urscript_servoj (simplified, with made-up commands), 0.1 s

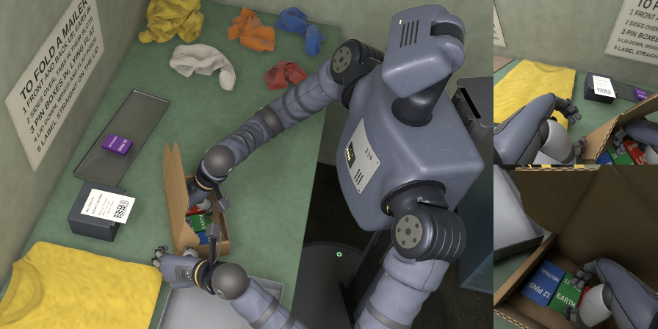R joints 28 18 -42 112 18 -102 44, 462 -74 35, -24 -1 -97, 97 6 -24, 33, tips 15 21 124, 24 69 124, 6 70 124, -10 40 66, -22 39 60. L joints 27 34 -35 112 46 -58 62, 525 53 112, -5 -71 -70, -100 0 7, 31, tips 15 -26 123, 24 -72 125, 7 -72 126, -10 -40 66, -21 -40 59. Torso joints 690. Base. Camera 547 645 1246, -16 -58 -80, -98 17 7
right: servoj([0.4875, 0.3062, -0.7328, 1.9592, 0.3148, -1.7834, 0.7610])
right: rq_move(166)
right: set_thumb([0.015, 0.021, 0.124])
right: set_index([0.024, 0.069, 0.124])
right: set_middle([0.006, 0.070, 0.124])
right: set_ring([-0.010, 0.040, 0.066])
right: set_little([-0.022, 0.039, 0.060])
left: servoj([0.4657, 0.5865, -0.6139, 1.9625, 0.8071, -1.0158, 1.0798])
left: rq_move(172)
left: set_thumb([0.015, -0.026, 0.123])
left: set_index([0.024, -0.072, 0.125])
left: set_middle([0.007, -0.072, 0.126])
left: set_ring([-0.010, -0.040, 0.066])
left: set_little([-0.021, -0.040, 0.059])
set_torso([0.690])
set_base([0.000, 0.000, 0.0000])

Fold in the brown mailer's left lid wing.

right: servoj([0.4782, 0.3080, -0.7366, 1.9431, 0.3234, -1.7817, 0.7567])
right: rq_move(153)
right: set_thumb([0.015, 0.022, 0.124])
right: set_index([0.024, 0.076, 0.126])
right: set_middle([0.006, 0.074, 0.125])
right: set_little([-0.021, 0.039, 0.060])
left: servoj([0.4554, 0.5501, -0.6355, 1.9929, 0.7438, -1.0408, 1.1240])
left: rq_move(156)
left: set_thumb([0.015, -0.019, 0.125])
left: set_index([0.023, -0.072, 0.126])
left: set_middle([0.006, -0.073, 0.126])
set_base([0.000, 0.000, 0.0002])
